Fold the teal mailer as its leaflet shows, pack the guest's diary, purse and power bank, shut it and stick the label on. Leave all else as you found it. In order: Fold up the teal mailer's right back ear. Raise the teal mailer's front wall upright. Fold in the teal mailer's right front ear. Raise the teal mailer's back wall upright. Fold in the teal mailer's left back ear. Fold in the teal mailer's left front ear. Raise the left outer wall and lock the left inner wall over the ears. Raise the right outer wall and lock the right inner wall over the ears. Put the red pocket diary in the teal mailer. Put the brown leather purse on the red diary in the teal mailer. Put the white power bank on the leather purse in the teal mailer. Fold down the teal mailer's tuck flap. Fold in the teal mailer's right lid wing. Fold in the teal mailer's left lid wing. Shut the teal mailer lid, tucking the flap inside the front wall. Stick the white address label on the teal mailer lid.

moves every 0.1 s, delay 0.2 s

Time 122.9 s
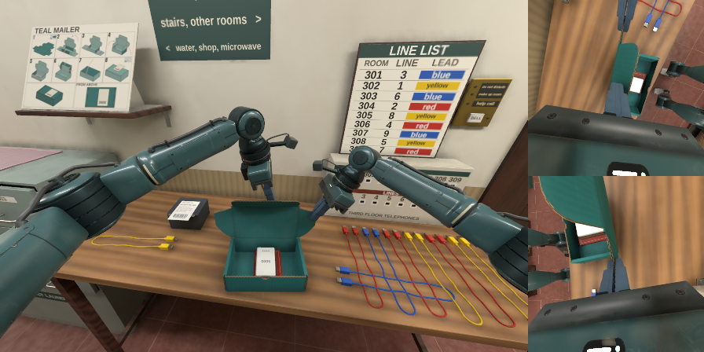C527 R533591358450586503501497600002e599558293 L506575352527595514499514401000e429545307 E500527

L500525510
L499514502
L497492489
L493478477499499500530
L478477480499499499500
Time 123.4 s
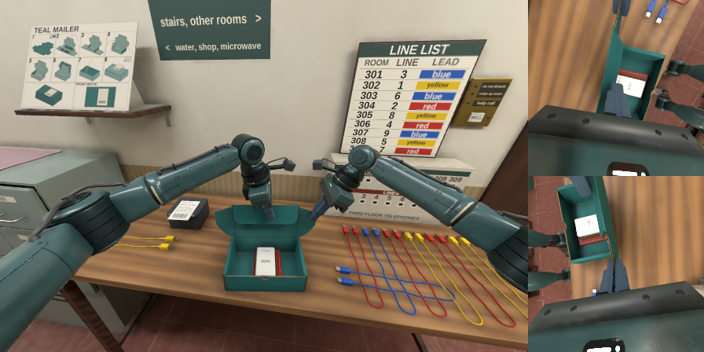C527 R533591358450586502501498600002e599557293 L506586353528596510499511401000e429550306 E500527

L463484489499500497500
L455488494498501497500
L454490495498501497500e461500485
L455492499498500495500e465500485
L457496506497500494500e469502484
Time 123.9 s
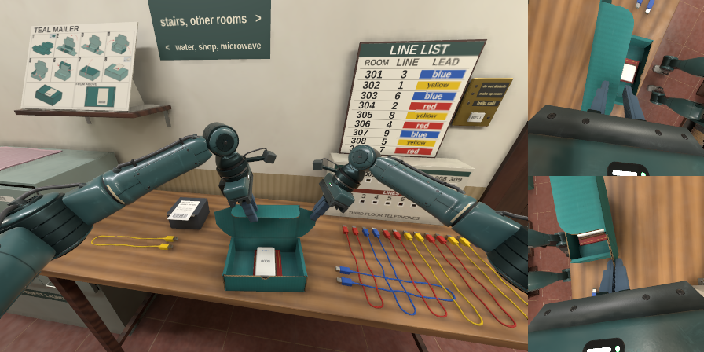C527 R533591358450586502501498600002e599558293 L490576345531595508500509400030e411549300 E500527

L462502515497501493500e478506487
L466508524497501491500
L468511529497500490500
L471510528497500491500
L483506517498500494500
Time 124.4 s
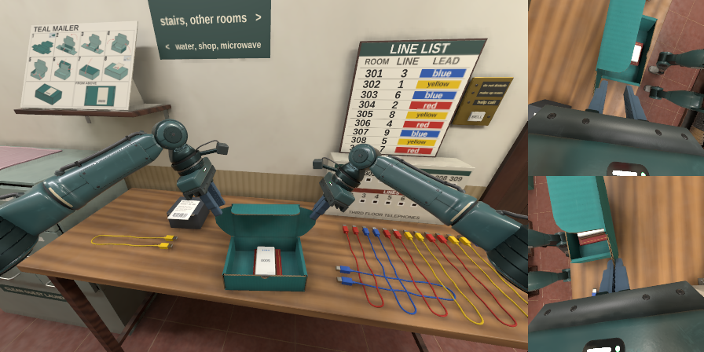C527 R533590358450586502501498600002e599557293 L468576353544590503500504400030e400552295 E500527

L495503506
hold
L500500500
hold
hold
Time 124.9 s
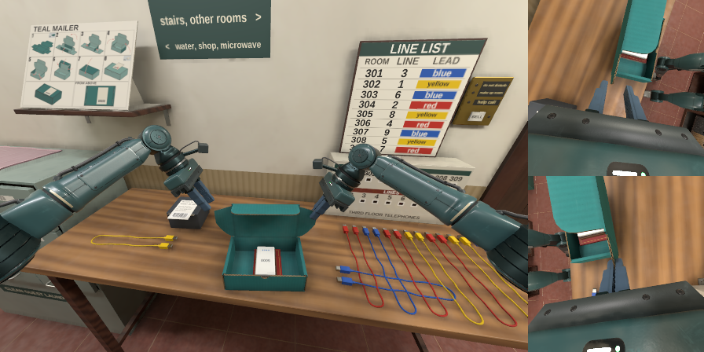C527 R533590358450586502501498600002e599557293 L462579359550586501500501400030e400553295 E500527

hold
L505510504
L509521507
L513526506
L513524502
L509515501
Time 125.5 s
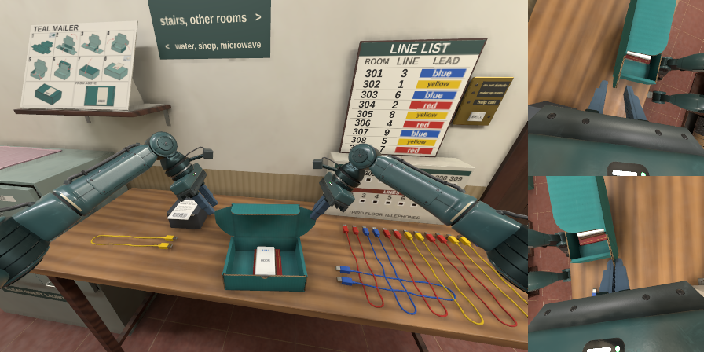C527 R533590358450586502501498600002e599557293 L466586361550587501500501400030e403556296 E500527

L503505500
hold
L500500500501500500470
L500500500
hold
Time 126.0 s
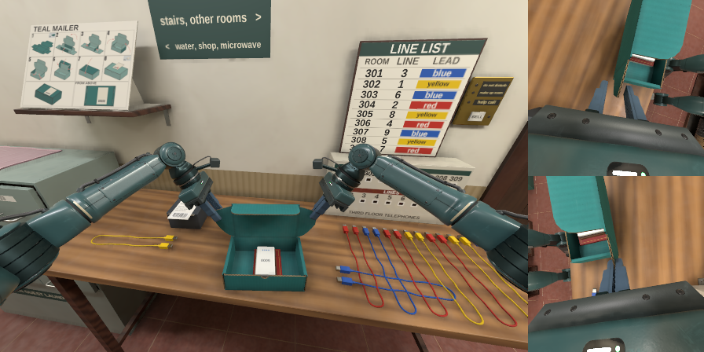C527 R533590358450586502501498600002e599557293 L468590361550587502500502400030e404558296 E500527

hold
hold
hold
R499501499500501500500 L500500500499499500500
R497500496500508500500 L500500497499492500500
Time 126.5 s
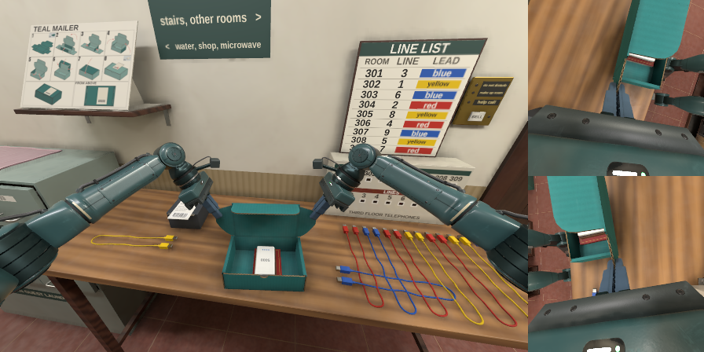C527 R533590358450587502501498600002e599557293 L468590361550587502500502400002e404558296 E500527

R496500493501515500500 L501500494499485500500
R495500492501518500500 L502500492500482500500
R494500492501518501500 L503501493500481500500e486500490
R493500493501519501500 L504501493500481500500e487497491
R493500493501519501500 L505501492500481500500e489498492
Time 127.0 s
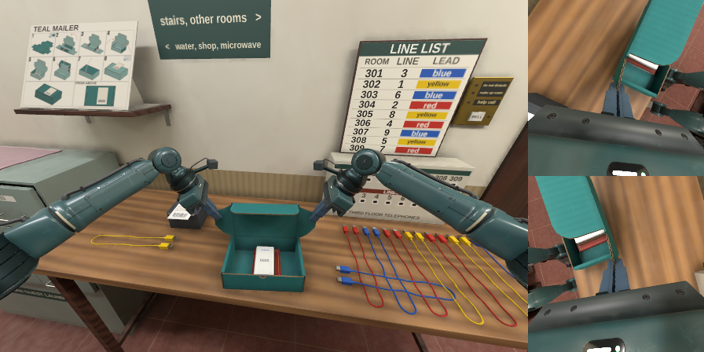C527 R532590355452586515527498596002e605558288 L468590359549586515525503403002e397560291 E500527

R493500493502518501500 L506501492500481500500e493501494
R493500492502518501500 L506501493500482500500
R493500493502519501500 L506502493500482500500
R492500493502518501500 L506502493500482500500
R492501494502518501500 L507502493500481500500
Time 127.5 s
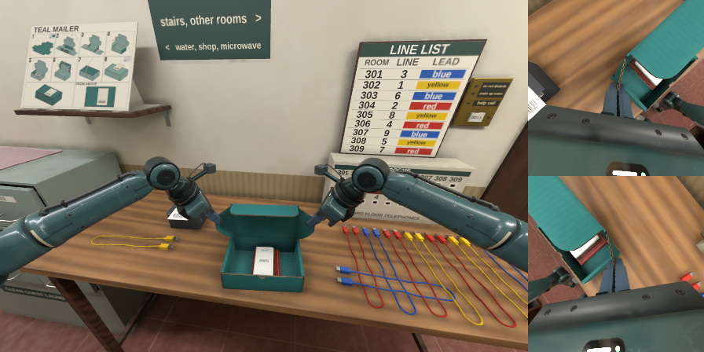C527 R531591351460586533560497580002e609559284 L469590356541585534558504419002e392560287 E500527

R492501494503518501500 L507502493501481500500
R492501494503518502500 L507502493501482500500
R492501494503518502500e494501505 L508502493501482500500
R492501494504518502500e493500506 L508503494502482500500
R491501494504517502500 L508503494502482499500
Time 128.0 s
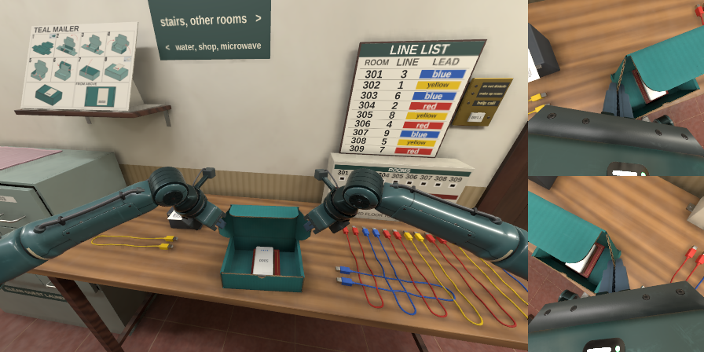C527 R528591348473583548584496554002e608559285 L472591352528582549583504445002e392561287 E500527

R491501495504517502500 L507503494502483499500
R491501495505517502500 L508503495503483499500
R491502495506517503500 L508504495504483499500
R491502495507517503500 L508504494505483499500
R491503494508516503500 L508505493506484499500
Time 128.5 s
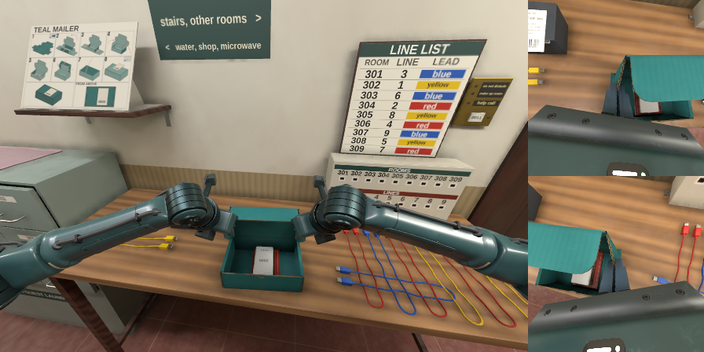C527 R525592345489579561598497521002e602562289 L475592350513577562597502477002e398565290 E500527

R492504494509515504500 L507505493508485498500e515508507
R493505492512513504500 L507507492510487498500e513510505
R493507491514511504500e489513503 L506509492513489498500e512513502
R494509491516507503500 L504511491515492500500
R496510490518503501500 L503513491517496501500
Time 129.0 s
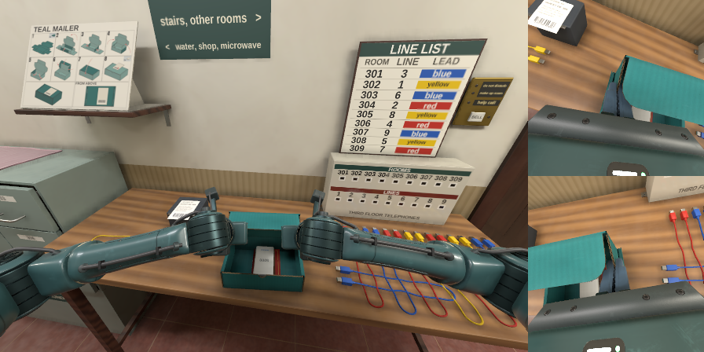C527 R522595342504565575600502492002e594569292 L478594346499565576600496505002e404570293 E500527

R497511490519500500500 L502514491518498502500
R496512490519499500500 L501514492519499502500
R496513491519499500500e498516493 L501515492519500503500
R496512491518498500500e497513494 L501514493518500503500
R496507493512498500500 L501510496511500503500
